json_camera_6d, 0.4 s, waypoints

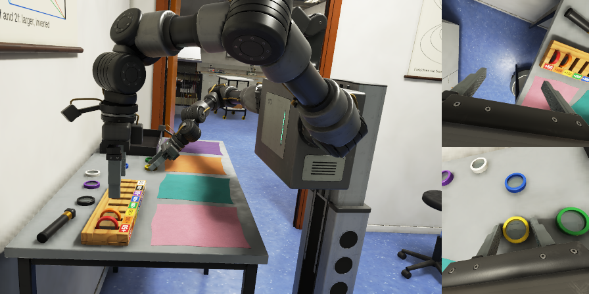R -281 73 1433, -75 66 0, -23 -26 94, 58. L -203 65 697, -9 97 25, -18 -26 95, 110. Base. Camera 464, 9 -97 -25
{"right": {"position": [-0.281, 0.073, 1.433], "rotation": [-0.625, -0.702, -0.342, -0.227, -0.256, 0.940], "gripper": 0.058}, "left": {"position": [-0.203, 0.065, 0.697], "rotation": [-0.980, -0.038, -0.195, -0.179, -0.257, 0.950], "gripper": 0.110}, "base": [0.000, 0.000, 0.000]}

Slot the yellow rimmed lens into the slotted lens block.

{"right": {"position": [-0.281, 0.073, 1.433], "rotation": [-0.625, -0.702, -0.342, -0.227, -0.256, 0.940], "gripper": 0.048}, "left": {"position": [-0.203, 0.065, 0.697], "rotation": [-0.980, -0.038, -0.195, -0.179, -0.257, 0.950], "gripper": 0.110}, "base": [0.000, 0.000, 0.000]}
